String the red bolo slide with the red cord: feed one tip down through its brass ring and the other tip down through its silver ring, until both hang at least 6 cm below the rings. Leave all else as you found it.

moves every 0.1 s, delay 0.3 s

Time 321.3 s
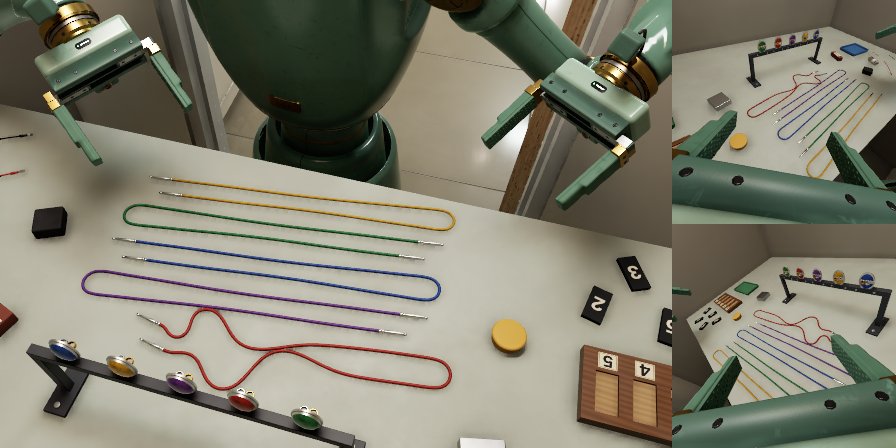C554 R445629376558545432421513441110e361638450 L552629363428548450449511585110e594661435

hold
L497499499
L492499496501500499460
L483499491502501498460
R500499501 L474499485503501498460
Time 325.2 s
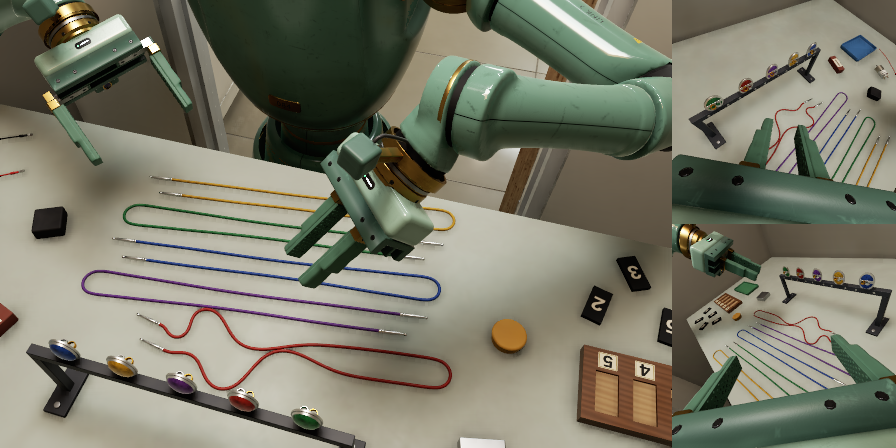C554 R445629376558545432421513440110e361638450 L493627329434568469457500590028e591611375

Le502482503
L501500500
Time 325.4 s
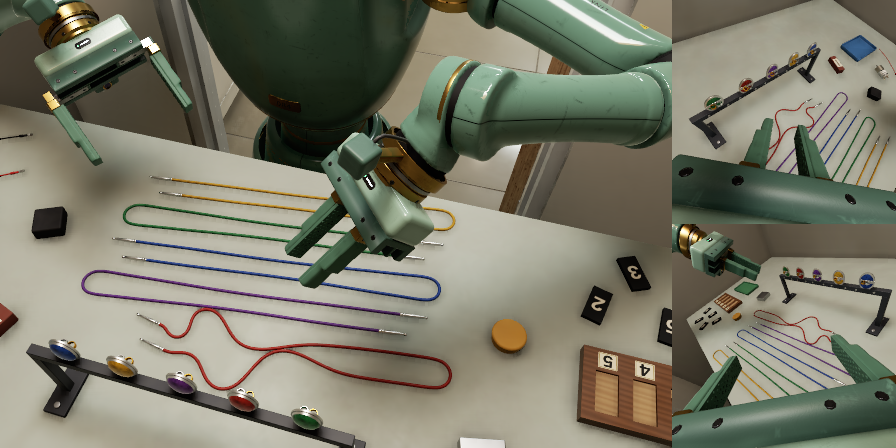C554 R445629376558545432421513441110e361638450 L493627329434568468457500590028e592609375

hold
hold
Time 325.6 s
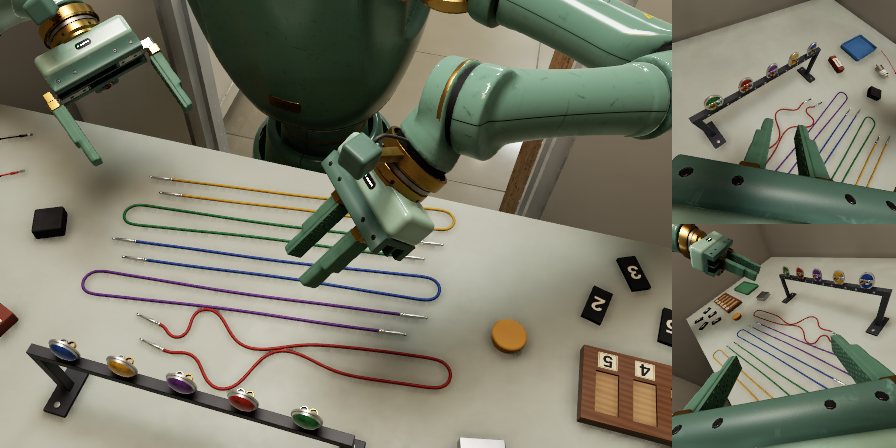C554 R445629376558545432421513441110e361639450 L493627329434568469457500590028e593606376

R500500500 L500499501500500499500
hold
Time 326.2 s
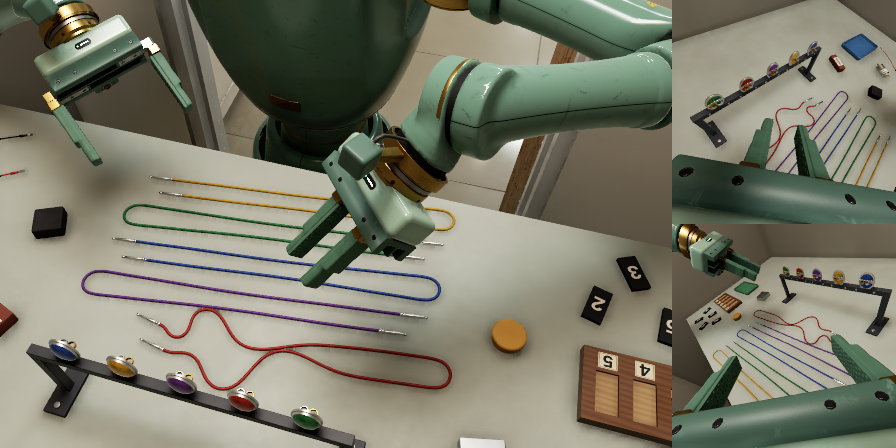C554 R445629376558545432421513441110e361638450 L493627329434568469457500590028e593603376

L476525491500493500500
L470531489500492499500
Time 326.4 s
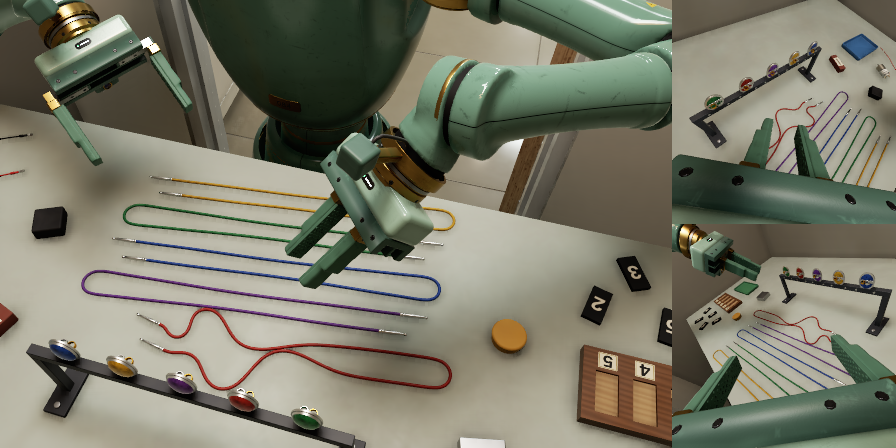C554 R445629376558545432421513441110e361638450 L493627328434568468457500590028e592603376

L468535489501491499500
L468535489500491500500
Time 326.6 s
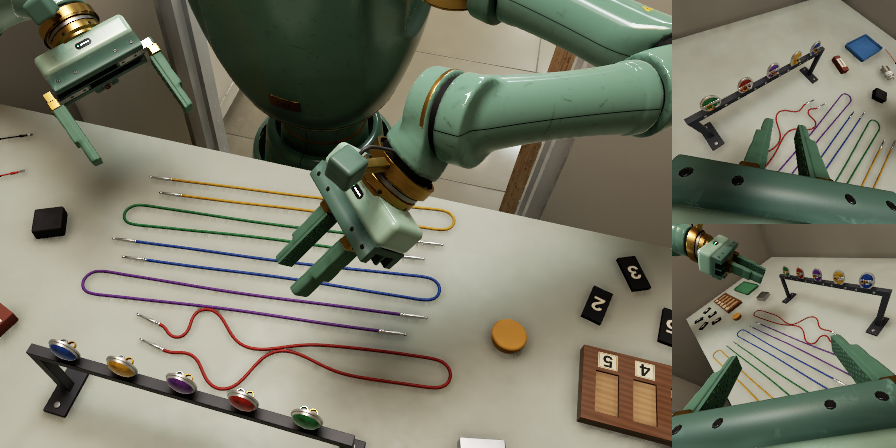C554 R445629376558545432421513441110e361638450 L490631327435568467454500589028e590603374

L470535489500492500500
L475533490500493500500
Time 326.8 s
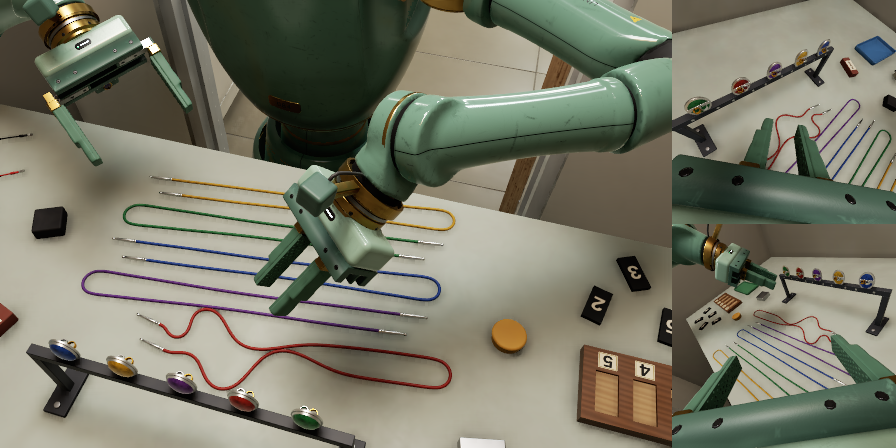C554 R445629376558545432421513441110e361639450 L483637325438569463449500586028e585604369

L481531492500495500500
L488529494
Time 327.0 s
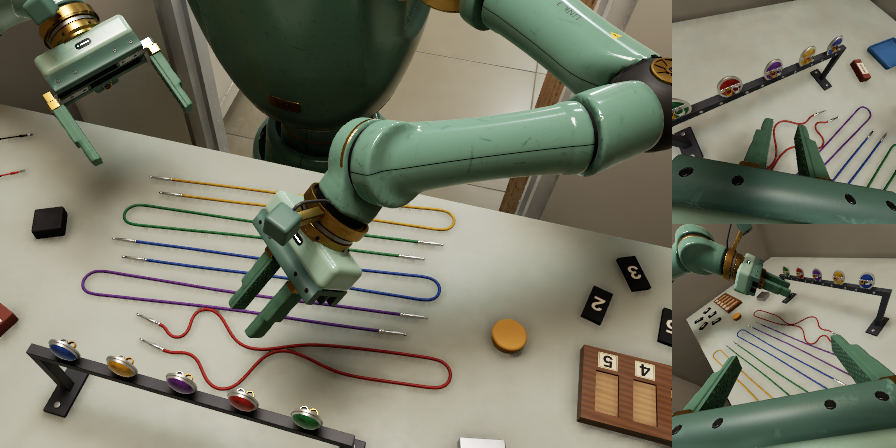C554 R445629376558545432421513441110e361638449 L477645322440570460444500583028e578607365

L493526496e489511497
L496519497
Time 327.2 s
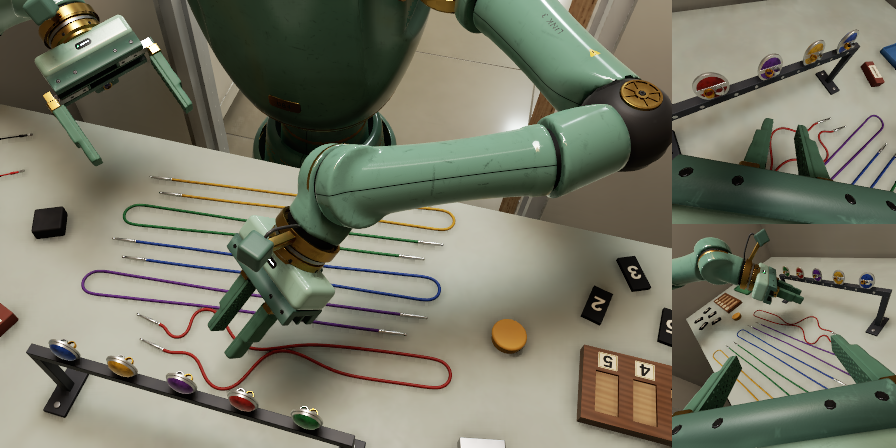C554 R445629376558545432421513441110e361638449 L471652319443570457440500580028e572610361

L497512498
L499506499
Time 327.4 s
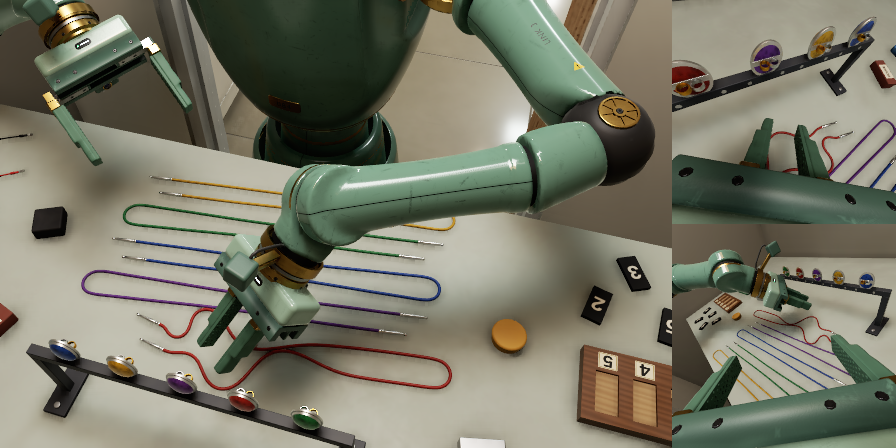C554 R445629376558545432421513441110e361638449 L468658318444570456438500579028e568614360

L500502500
hold
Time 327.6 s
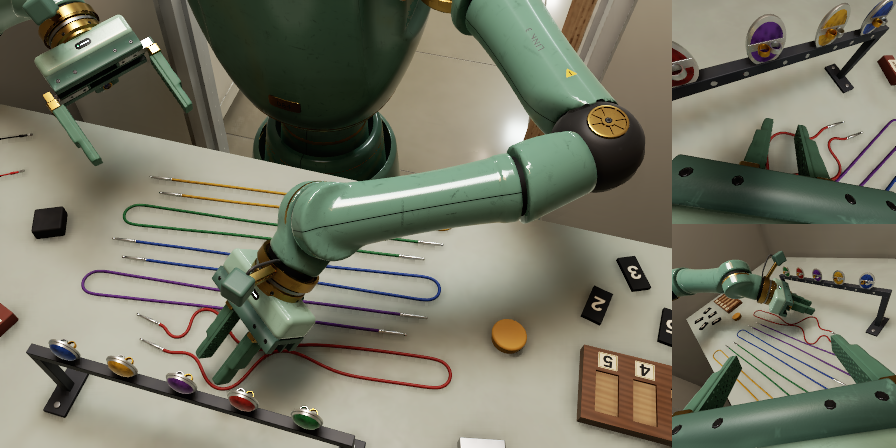C554 R445629376558545432421513441110e361638450 L467663317444570456438500579028e567615360

hold
L500500500500500500496
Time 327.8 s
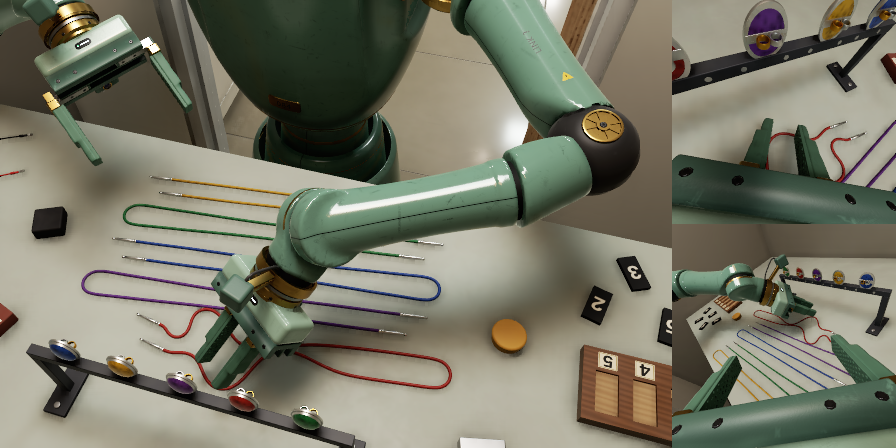C554 R445629376558545432421513441110e361638450 L467664317444570456438500579028e566616360

L501502500
L501504499500499500496
L502505498
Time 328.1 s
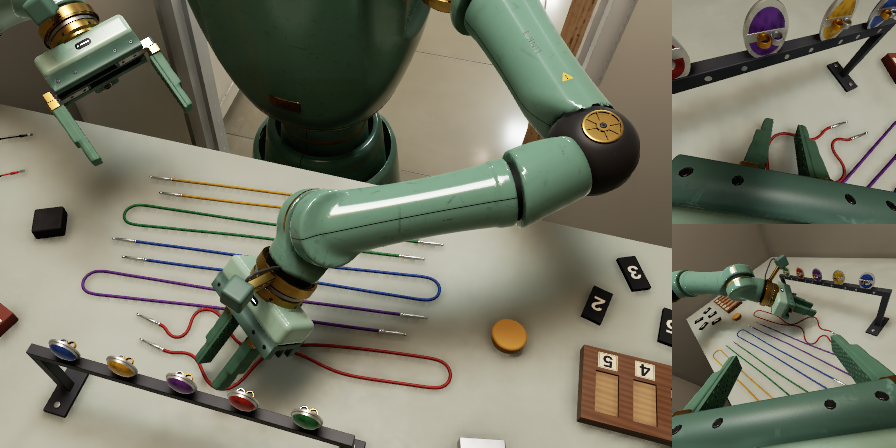C554 R445629376558545432421513441110e361638450 L467665317444570456438500579028e566616360

L502504498500500500495
L502504499
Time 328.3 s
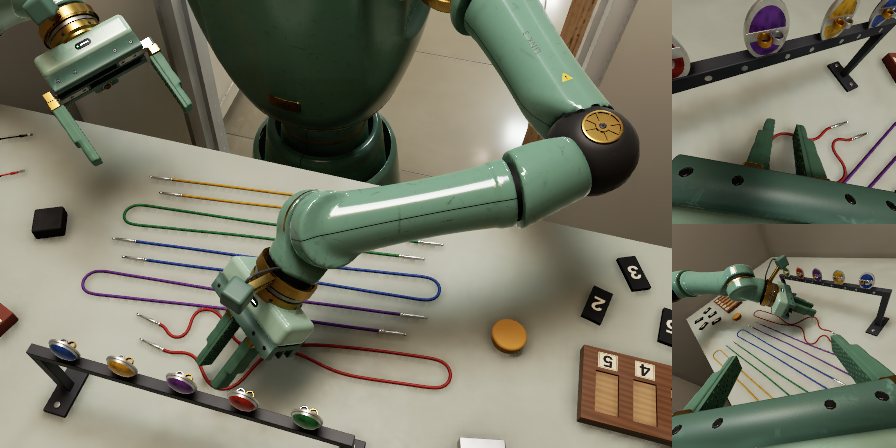C554 R445629376558545432421513441110e361638450 L467665317444570456438500579024e566616360

L502505499
L502505498
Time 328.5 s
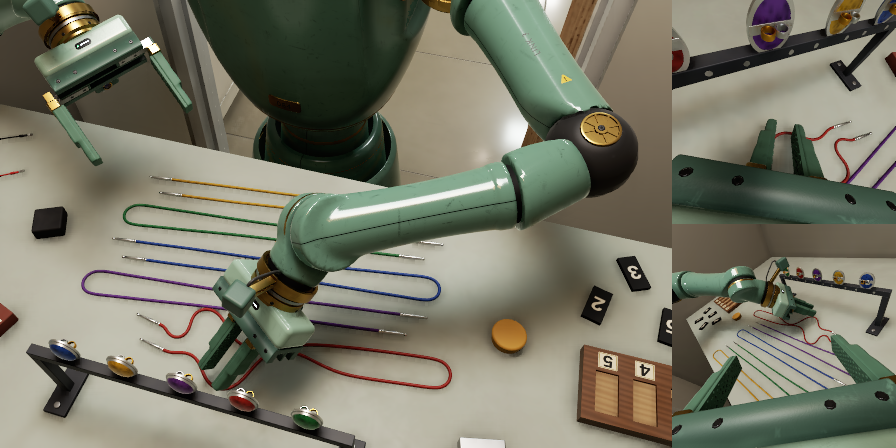C554 R445629376558545432421513441110e361638450 L467667316444570455438500578015e566617360

L502505498
L501505499
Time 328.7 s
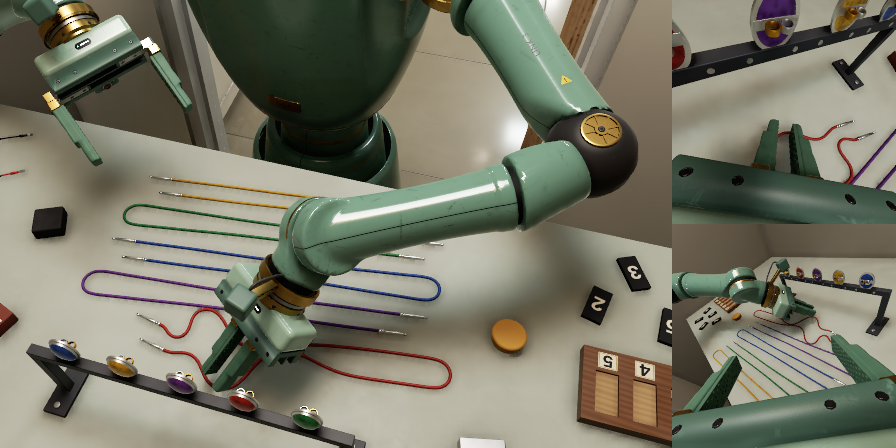C554 R445629376558545432421513441110e361638450 L468667316444570456438500578015e566617360

L501505500
L500504500
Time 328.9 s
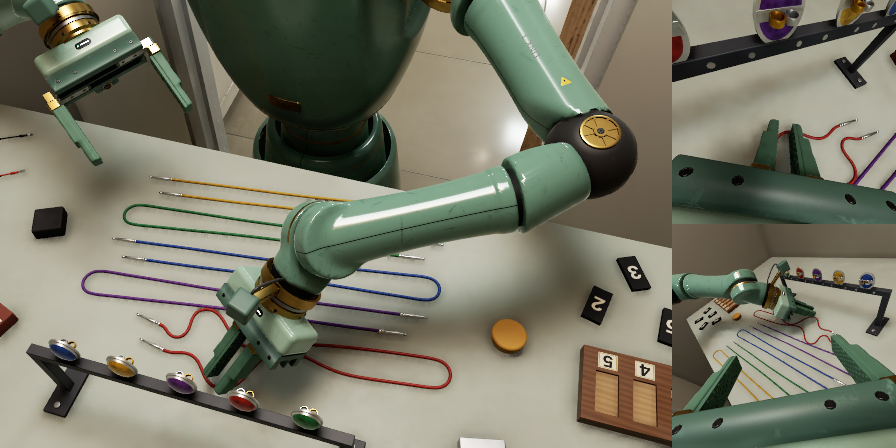C554 R445629376558545432421513441110e361638450 L468668315444570456438500578015e566618360

L500505500
L500505501
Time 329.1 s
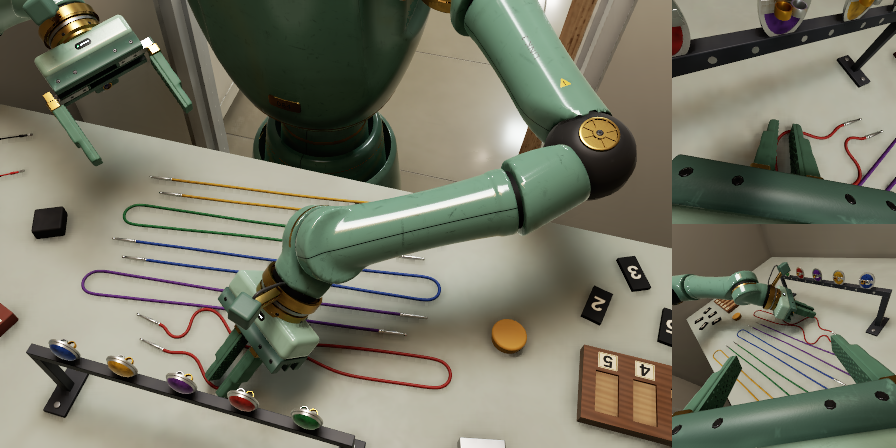C554 R445629376558545432421513441110e361638450 L468670315444570456438500578015e566619360

L500505501
L500505501
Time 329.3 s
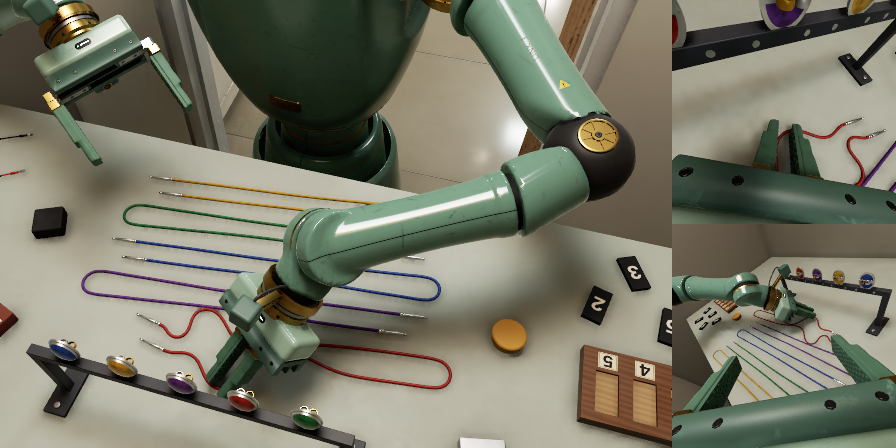C554 R445629376558545432421513441110e361638450 L468671315444570456438500578015e566619360

L500499500
hold
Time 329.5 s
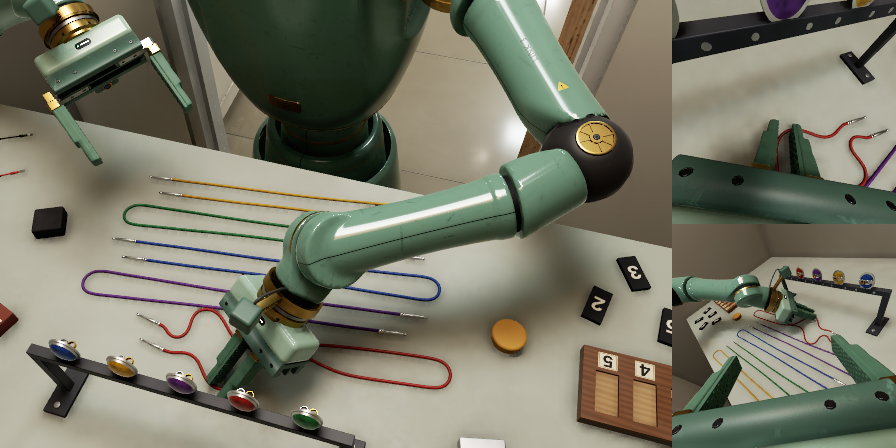C554 R445629376558545432421513441110e361638450 L468672315444570456438500578015e566620360

hold
hold
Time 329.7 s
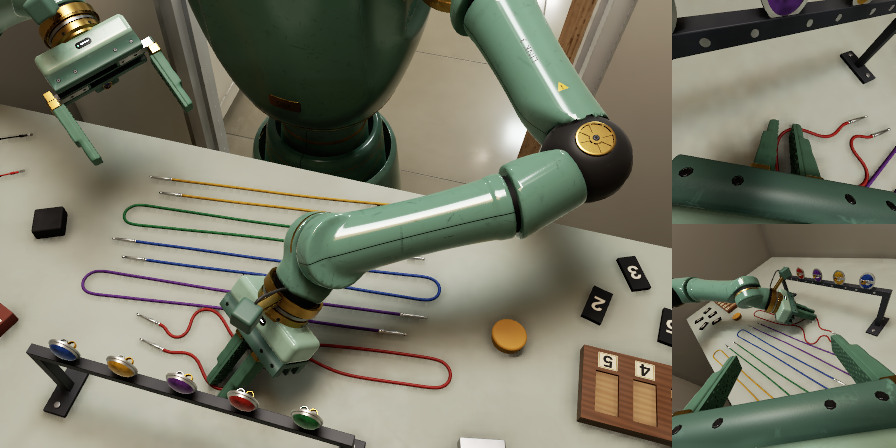C554 R445628376558545432421513440110e361638450 L468672315444569455438500578015e566620360

hold
hold
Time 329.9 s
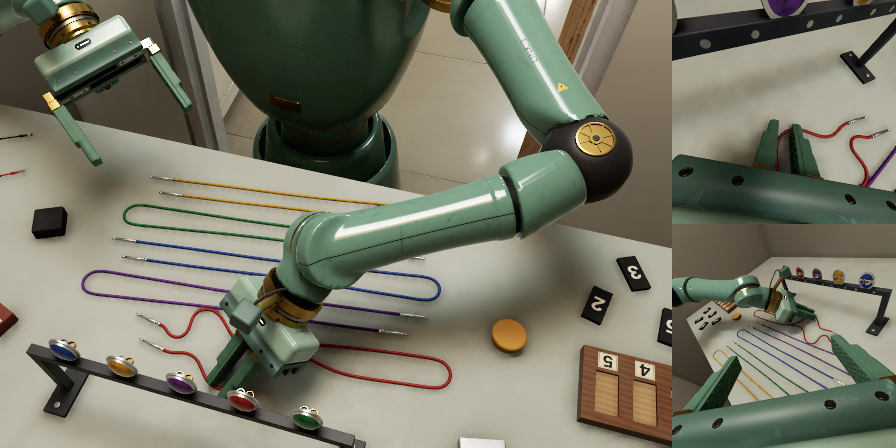C554 R445629376558545432421513441110e361638450 L468672315444570456438500578015e566620360

hold
L500499501500500500496
hold
L500499501500500500497
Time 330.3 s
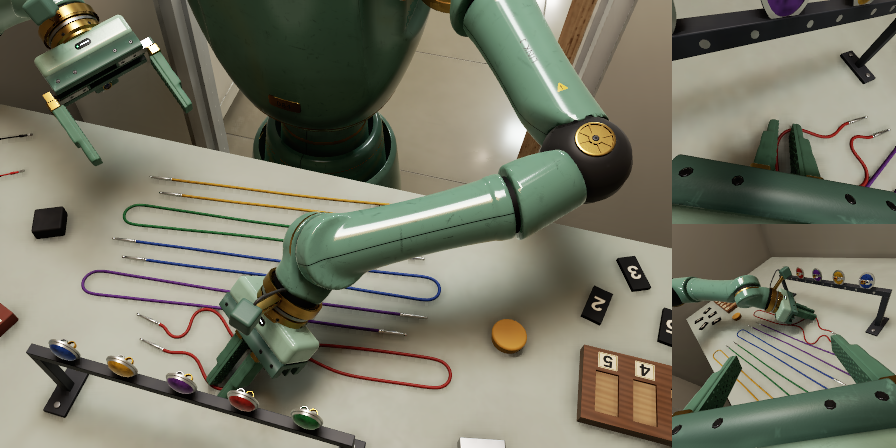C554 R445629376558545432421513441110e361638450 L468672315444570456438500578015e566620360

hold
L501500500500500500497
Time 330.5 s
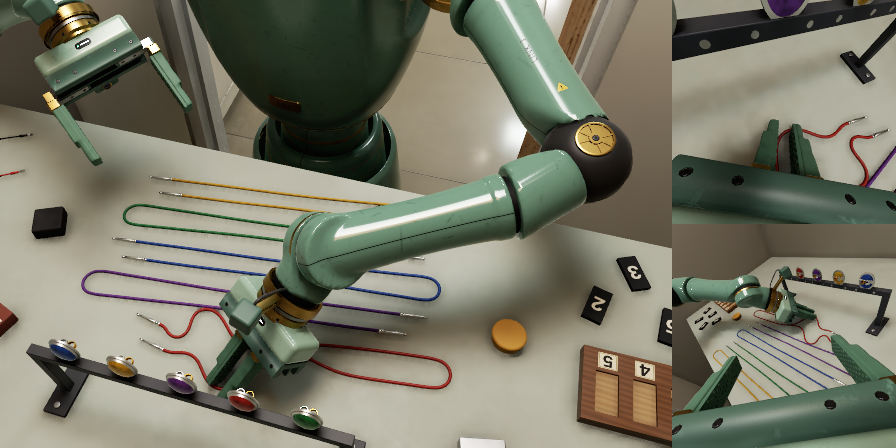C554 R445629376558545432421513441110e361638450 L468672315444570456438500578012e566620360

hold
hold
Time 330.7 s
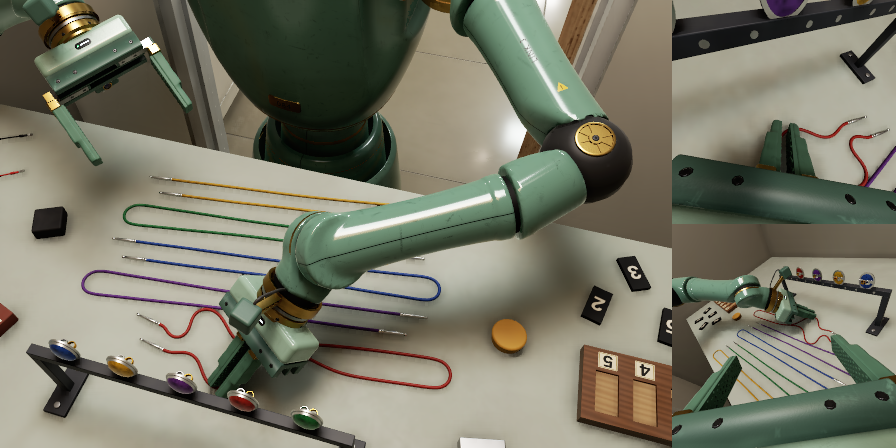C554 R445629376558545432421513441110e361638450 L468672315444570456438500578008e566620360

hold
L500496501500500500497
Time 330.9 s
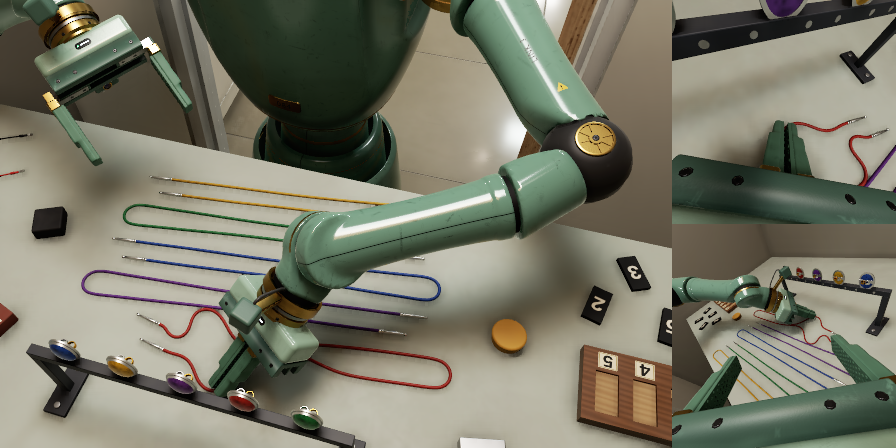C554 R445629376558545432421513441110e361638450 L468672315444570456438500578003e566620360

L501491502
L502481505
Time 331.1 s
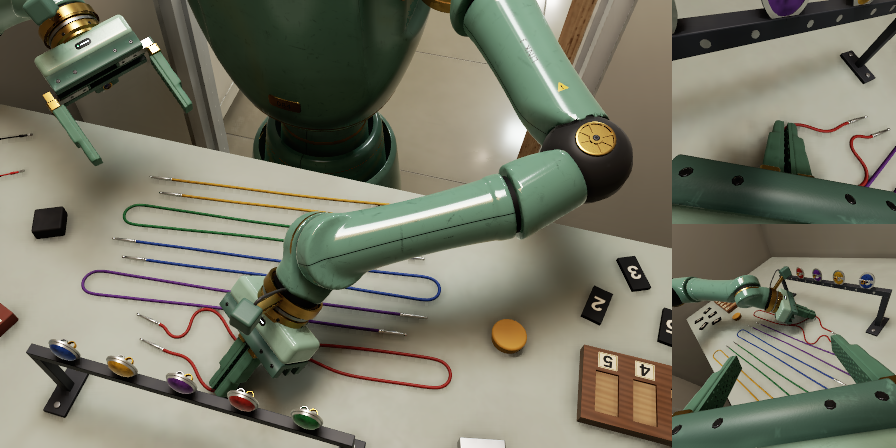C554 R445629376558545432421513441110e361638450 L468672315444570456438500578003e566620360

L503472507499500499505
L505463508498501498500
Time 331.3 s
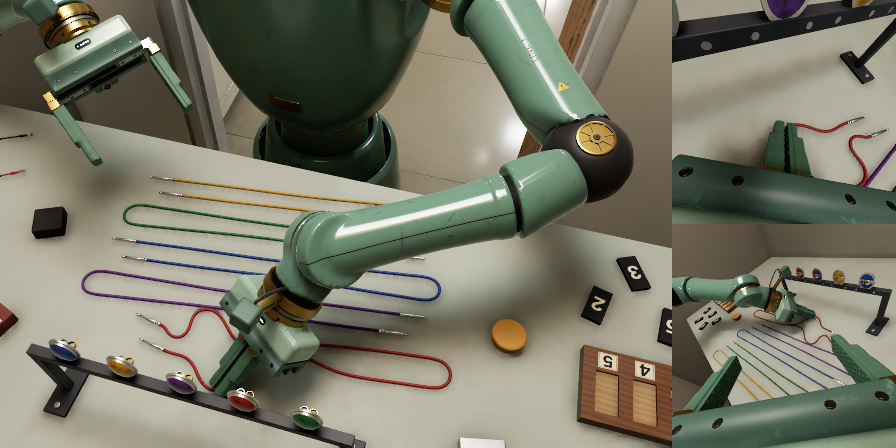C554 R445629376558545432421513441110e361638450 L468671315444570456438500578002e566620360

L506458507497503497505
L508455504495507496500
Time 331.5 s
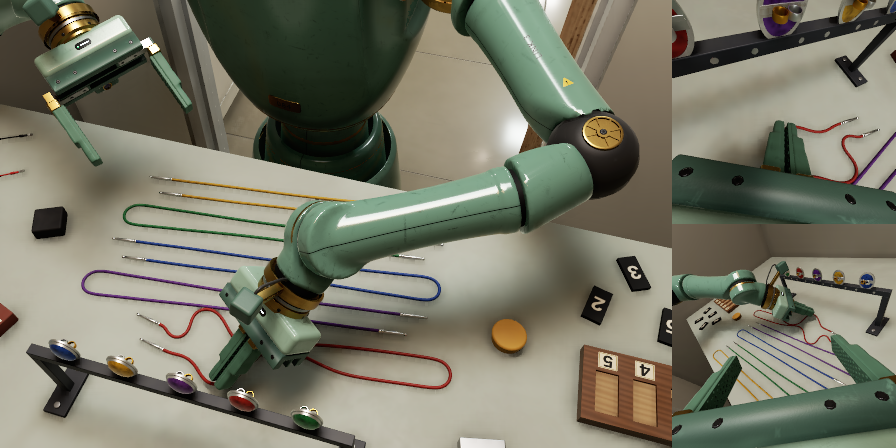C554 R445629376558545432421513440110e361638450 L469667316444570456438500578002e567618360

L509454500492509494500e509472503
L509454497490511493500
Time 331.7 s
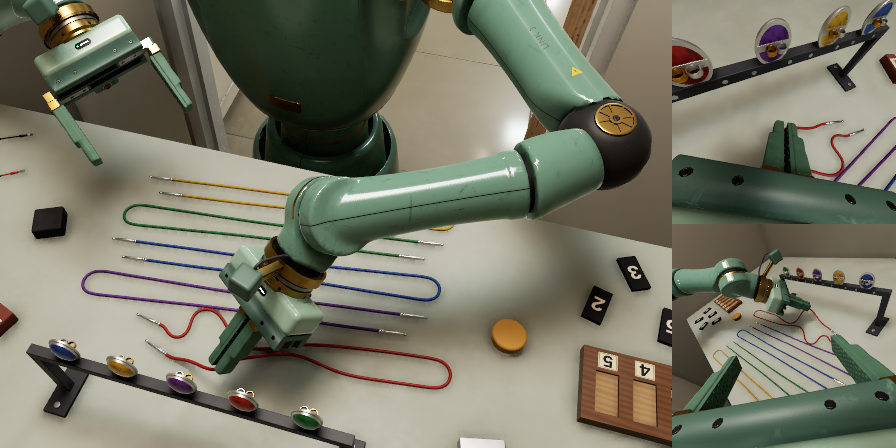C554 R445629376558545432421513440110e361638450 L470659318445570455439502579003e569615360

L509455495489512492500
L509455494489513491500
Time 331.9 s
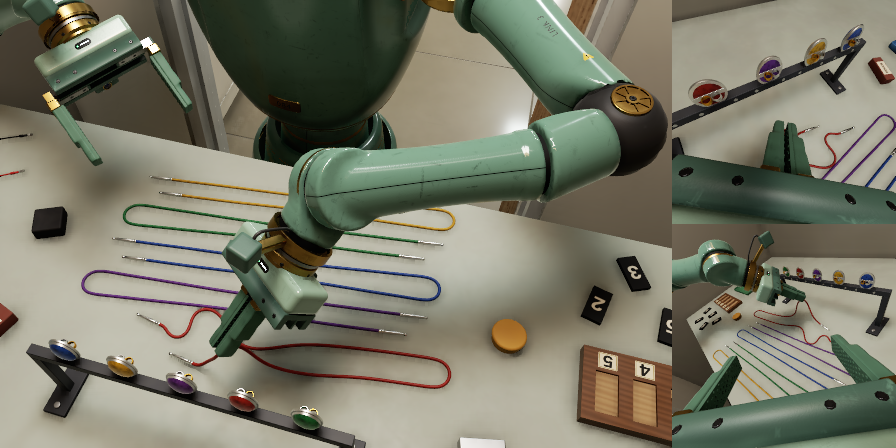C554 R445629376558545432421513440110e361638450 L472649318444570455443508582003e571610361

L510454494489513491500
L510454494488513491500
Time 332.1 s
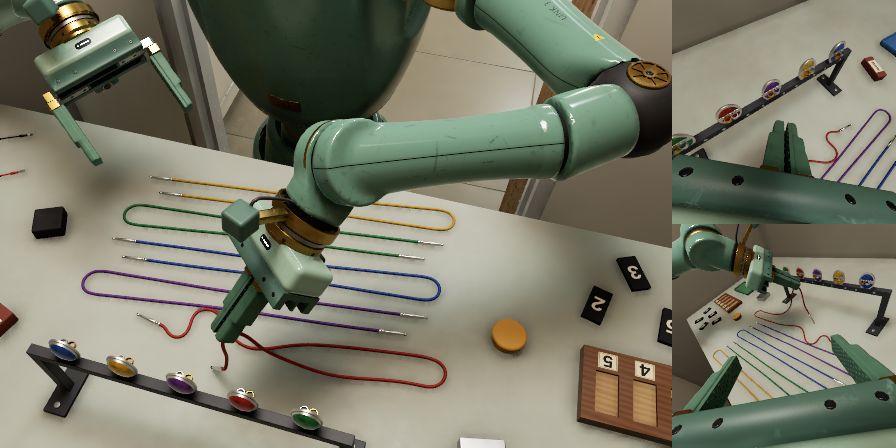C554 R445629376558545432421513440110e361638450 L473639318444569454451517585003e573604362

L510455494488513491500
L509458493489513491500
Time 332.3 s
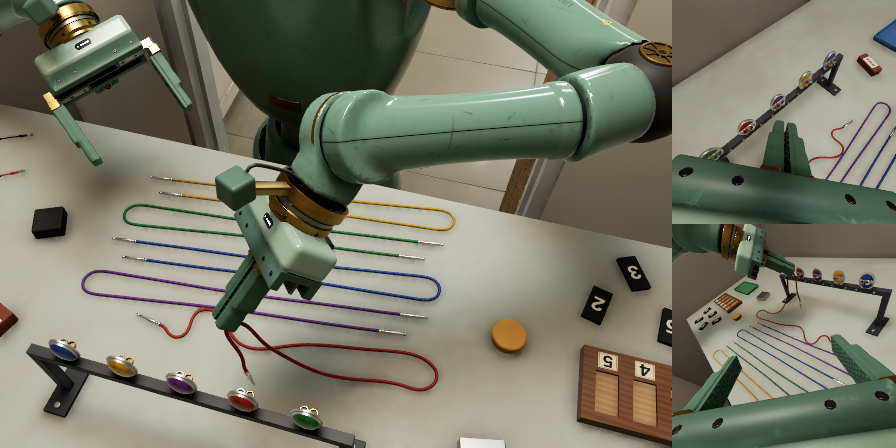C554 R445629376558545432421513441110e361638450 L475630316445569454461527588003e574599363

L508462491489513492500
L506470488489512493500
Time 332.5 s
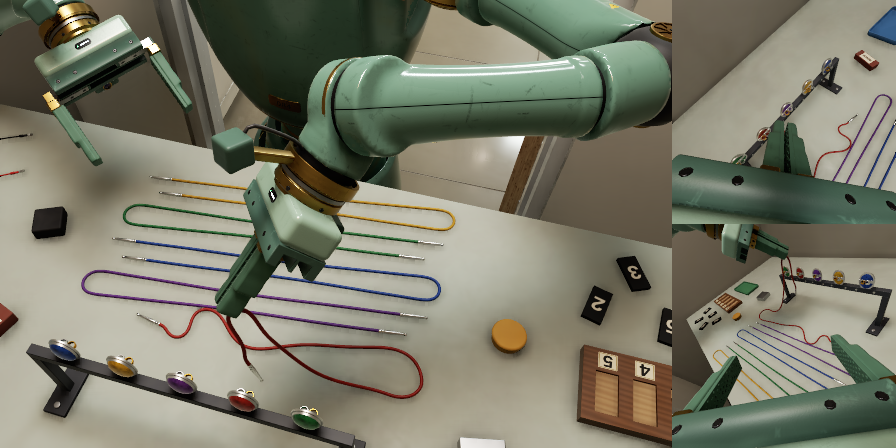C554 R445629376558545432421513441110e361638450 L478620315445569453472537588003e575595364

L505479486490510493500
L503488485492509494500
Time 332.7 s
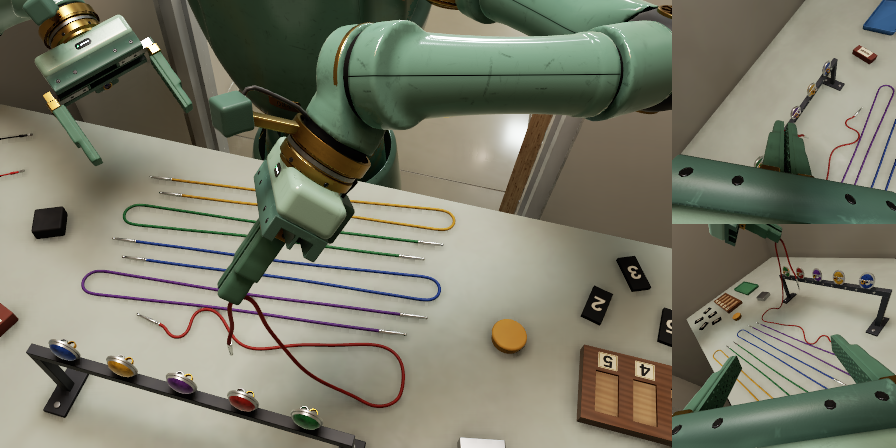C554 R445629376558545432421513441110e361638450 L479612313445569453483545587003e575591364

L502493486493507495500
L502497489495505497500
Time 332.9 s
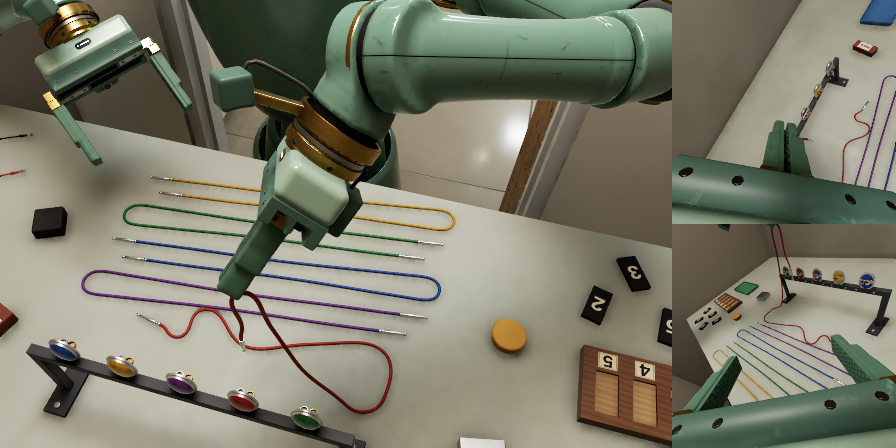C554 R445629376558545432421513441110e361638450 L481606311444568453493552585003e574588365

L501498494497503498500
L500499497
